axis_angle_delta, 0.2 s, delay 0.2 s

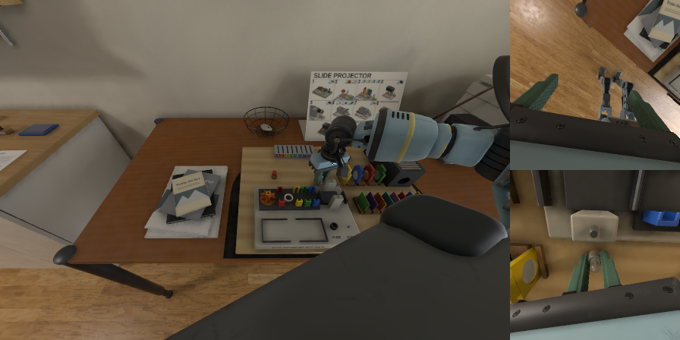R 446 -415 35, 0 -1 -100, 14 99 -1, 19. L 397 304 401, 0 0 -100, 0 -100 0, 110. Base. Head -24 47. Camera 181 -33 519, 62 -28 -73, -41 -91 0

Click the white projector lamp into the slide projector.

right position: 0.0 0.0 0.8; gripper: 0.0
base: 0.0 0.0 0.0
